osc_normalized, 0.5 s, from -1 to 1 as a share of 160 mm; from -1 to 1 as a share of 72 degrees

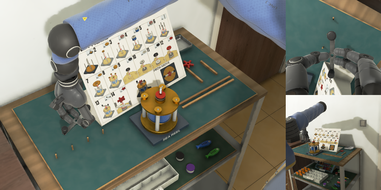R 775 198 92, 1 0 -100, 98 17 1, 11, tips 0 -23 159, 15 10 161, -15 11 161. Base. Camera 54 594 1039, 49 -49 -72, -70 -72 1

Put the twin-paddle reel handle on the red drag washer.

[-0.340, -0.212, 0.237, 0.001, 0.003, 0.451, 1.00, 0.000, 0.018, -0.011, 0.000, -0.014, -0.002, 0.000, -0.014, -0.007, 0.000, 0.000, 0.000]
